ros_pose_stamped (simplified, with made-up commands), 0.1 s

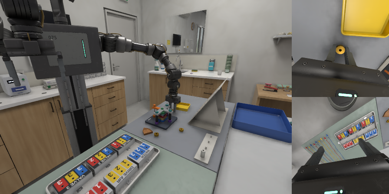R 460 -140 387, 0 0 -100, 0 100 0, 110. L 350 616 8, 0 0 -100, 97 25 0, 27. Camera 1003 -117 465, -76 55 -33, 60 80 -3
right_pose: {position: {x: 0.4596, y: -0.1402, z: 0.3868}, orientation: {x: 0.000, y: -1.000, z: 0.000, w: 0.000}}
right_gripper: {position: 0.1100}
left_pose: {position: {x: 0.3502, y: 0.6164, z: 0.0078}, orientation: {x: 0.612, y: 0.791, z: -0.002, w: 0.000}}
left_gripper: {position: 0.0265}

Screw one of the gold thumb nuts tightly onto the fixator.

right_pose: {position: {x: 0.4595, y: -0.1405, z: 0.3868}, orientation: {x: 0.001, y: -1.000, z: 0.000, w: 0.000}}
left_pose: {position: {x: 0.3500, y: 0.6157, z: 0.0126}, orientation: {x: 0.612, y: 0.791, z: -0.002, w: 0.000}}
left_gripper: {position: 0.0004}
